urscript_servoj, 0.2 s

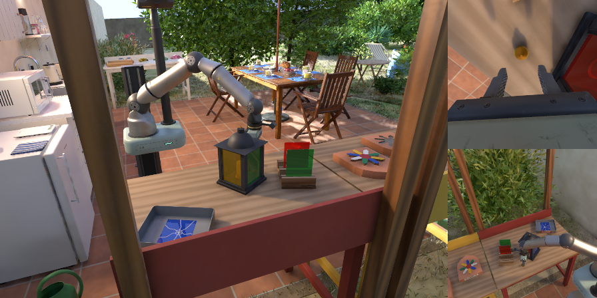R joints -66 53 -22 78 22 54 -16, 425 491 72, 1 0 -100, 81 -59 0, 54. Torso joints 546. Camera 1560 -10 649, -87 27 -41, 31 95 -4
servoj([-1.1432, 0.9181, -0.3906, 1.3595, 0.3808, 0.9341, -0.2768])
rq_move(131)
set_torso([0.546])

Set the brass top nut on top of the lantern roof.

servoj([-1.1339, 0.9504, -0.3823, 1.3271, 0.3826, 0.9327, -0.2768])
